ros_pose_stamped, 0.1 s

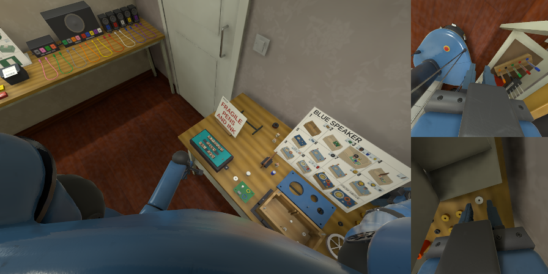R 356 -716 823, 15 14 -98, 69 -72 0, 34. L 355 166 697, 0 0 -100, 93 -36 0, 20. Base. Camera 97 11 1586, 50 9 -86, 17 -98 0
right_pose: {position: {x: 0.3565, y: -0.7163, z: 0.8226}, orientation: {x: -0.922, y: -0.372, z: -0.097, w: 0.039}}
right_gripper: {position: 0.0337}
left_pose: {position: {x: 0.3555, y: 0.1662, z: 0.6973}, orientation: {x: -0.823, y: -0.568, z: -0.002, w: 0.000}}
left_gripper: {position: 0.0202}
base: {forward: 0.0000, left: 0.0000, turn_left: 0.000}

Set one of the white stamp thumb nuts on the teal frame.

right_pose: {position: {x: 0.3582, y: -0.7080, z: 0.8143}, orientation: {x: -0.922, y: -0.372, z: -0.098, w: 0.039}}
left_pose: {position: {x: 0.3554, y: 0.1663, z: 0.6971}, orientation: {x: -0.823, y: -0.568, z: -0.002, w: 0.000}}
base: {forward: -0.0002, left: -0.0001, turn_left: 0.000}
